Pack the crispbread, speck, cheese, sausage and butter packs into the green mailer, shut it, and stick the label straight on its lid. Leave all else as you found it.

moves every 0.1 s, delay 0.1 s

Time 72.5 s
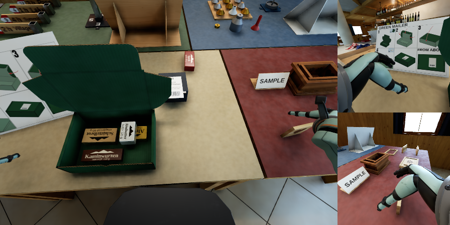C558 R612604319493572569599500510081t513489603i517589604m503590605e615598220 L382605290523571566583521448066t513500604i518422605m504422605e385557180 E501550

B498501576
B498501577
B499502576
B499502574
B498501570
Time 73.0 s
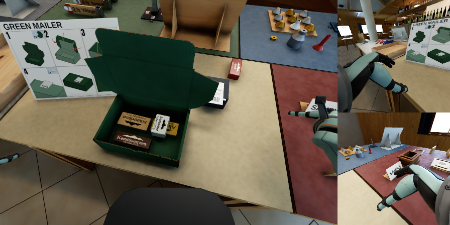C558 R612604319493572569599500510081t513489603i517589604m503590605e615598217 L382605290523571566583521448066t513500604i518422605m504422605e384557183 E501550

B498501564
B499501555
B499501546
B499501536
R500499500 B500501525
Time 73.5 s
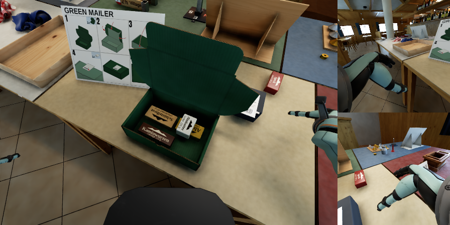C558 R612604319493572569599499510081t513489603i517589604m503590605e615598220 L382605290523571566583521448066t513500604i518422605m504422605e385557180 E501550

B500500513
hold
hold
hold
hold
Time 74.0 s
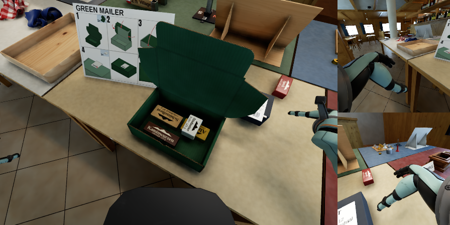C558 R612604319493572569599500510081t513489603i517589604m503590605e615598220 L382605290523571566583521448066t513500604i518422605m504422605e385557179 E501550

hold
E492500
E469500
E437500
E404500
E381500
